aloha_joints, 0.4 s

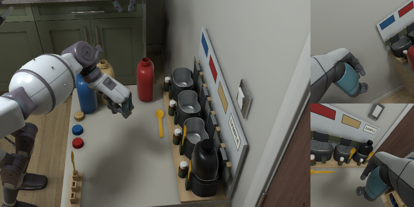R joints 137 57 -107 128 -122 85 -78, 671 -222 221, 4 5 -100, 89 -46 1, 12, tips 22 35 153, 23 80 154, 9 54 93. L joints 122 85 -83 131 60 -70 57, 629 387 284, 15 2 -99, -98 -11 -15, 23, tips 21 -36 153, 29 -80 155, 5 -80 155. Torso joints 414. Base. Camera 817 -1060 1102, -2 71 -70, 100 4 1
[2.127, 1.483, -1.440, 2.289, 1.040, -1.230, 0.994, 0.20, 0.021, -0.036, 0.153, 0.029, -0.080, 0.155, 0.005, -0.080, 0.155, 2.387, 0.996, -1.869, 2.226, -2.126, 1.481, -1.366, 0.10, 0.022, 0.035, 0.153, 0.023, 0.080, 0.154, 0.009, 0.054, 0.093, 0.414, 0.000, 0.000, 0.000]

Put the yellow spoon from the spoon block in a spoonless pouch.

[2.119, 1.482, -1.447, 2.290, 1.031, -1.225, 0.998, 0.20, 0.021, -0.036, 0.153, 0.029, -0.081, 0.155, 0.005, -0.080, 0.155, 2.410, 1.305, -1.878, 2.386, -2.137, 1.349, -1.741, 0.10, 0.022, 0.035, 0.153, 0.023, 0.081, 0.154, 0.009, 0.054, 0.093, 0.418, 0.000, 0.000, 0.000]
